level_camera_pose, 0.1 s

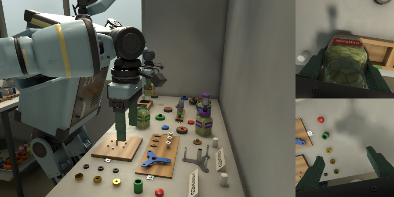R -51 228 508, 0 100 1, -24 1 -97, 80. L 12 349 1480, 1 100 0, -29 0 -96, 68. Base. Camera 494, 0 28 96, 100 0 0
R487557377500600501476501403080 L503587620501600500471500404068 B500500500

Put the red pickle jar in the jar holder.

L499592619500600500476500403059
